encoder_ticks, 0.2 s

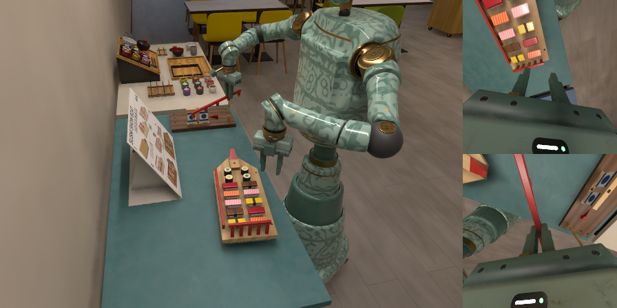R joints 43 67 -54 121 -146 111 -20, 350 -326 1022, -2 -1 -100, 54 -84 0, 9. L joints 61 62 -65 117 113 -114 -39, 389 300 1058, 0 1 -100, -79 61 1, 39. Torso joints 458. Base. Camera 754 1094 1713, -23 -79 -57, -96 27 1
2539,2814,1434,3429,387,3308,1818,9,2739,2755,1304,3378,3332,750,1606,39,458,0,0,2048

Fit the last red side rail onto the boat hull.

2593,2711,1359,3452,314,3371,1804,0,2739,2755,1305,3378,3332,751,1605,39,458,0,0,2048
